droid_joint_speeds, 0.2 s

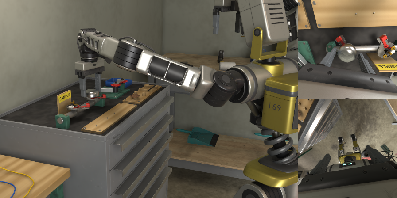R joints 157 18 -104 85 -27 104 -112, 276 -41 299, 0 0 -100, 0 -100 0, 110. L joints -52 126 52 65 112 -94 -156, 493 450 75, 0 -1 -100, -34 94 -1, 68. Torso joints 360. Base. Camera -708 1017 453, 78 -55 -30, -57 -82 1

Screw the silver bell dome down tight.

[0.00, 0.00, 0.00, 0.00, 0.00, 0.00, 0.00, 0.00, 0.09, 0.04, -0.15, 0.00, 0.08, 0.04, 1.48, 0.38, 0.000, 0.000, 0.000, 0.00]
